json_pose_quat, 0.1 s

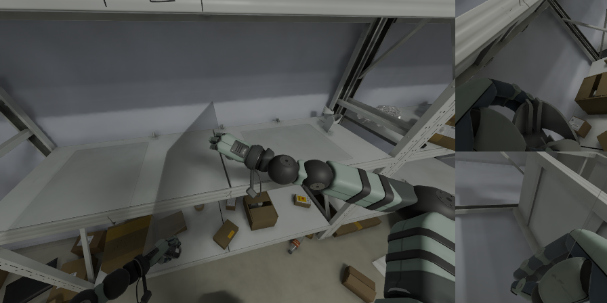R 500 -7 1274, 77 47 -43, -4 70 71, 0, tips 13 31 104, 18 41 105, 4 43 104, -10 42 103. L 382 184 851, 25 -36 -90, -75 51 -42, 45, tips 12 -8 104, 20 -67 105, 5 -65 105, -8 -36 47. Base. Head -6 39. Camera 139 -9 1547, 77 -8 -63, -10 -99 0
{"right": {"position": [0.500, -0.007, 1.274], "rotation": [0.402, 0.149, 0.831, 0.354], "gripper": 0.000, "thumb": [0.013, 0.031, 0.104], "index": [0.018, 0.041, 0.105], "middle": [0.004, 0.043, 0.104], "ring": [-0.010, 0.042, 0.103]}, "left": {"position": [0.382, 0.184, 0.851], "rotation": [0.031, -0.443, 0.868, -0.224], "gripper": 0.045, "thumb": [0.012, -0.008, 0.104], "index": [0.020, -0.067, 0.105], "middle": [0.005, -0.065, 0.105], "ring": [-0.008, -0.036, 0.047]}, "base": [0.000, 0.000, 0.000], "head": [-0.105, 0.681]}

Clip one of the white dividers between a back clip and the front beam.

{"right": {"position": [0.499, 0.023, 1.306], "rotation": [0.422, 0.122, 0.846, 0.301], "thumb": [0.017, 0.063, 0.086], "index": [0.016, 0.025, 0.095], "middle": [0.004, 0.037, 0.100], "ring": [-0.009, 0.033, 0.098]}, "left": {"gripper": 0.031, "thumb": [0.015, -0.044, 0.094], "index": [0.019, -0.050, 0.102], "middle": [0.005, -0.048, 0.100]}, "head": [-0.103, 0.681]}
